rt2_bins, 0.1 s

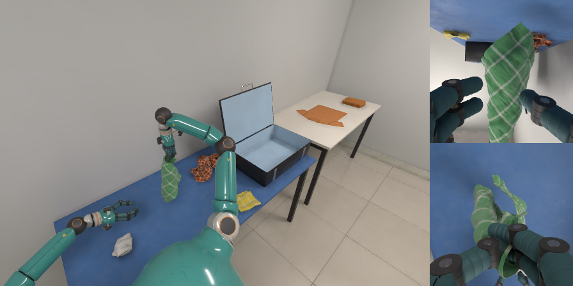R 505 -251 382, 7 -1 -100, -100 1 -7, 0, tips 0 2 142, 12 -4 143, -12 4 148. L 504 -19 193, 0 -96 -27, 100 0 0, 36, tips 0 27 145, 12 -26 147, -12 -26 147. Base. Camera -267 97 1011, 64 -53 -56, -65 -76 -1

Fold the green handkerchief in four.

0 128 128 128 128 128 128 255 128 128 128 128 128 128 128 128 128 128 128 128 128 128 128 183 128 128 128 128 128 128 128 128 128 128 128 128
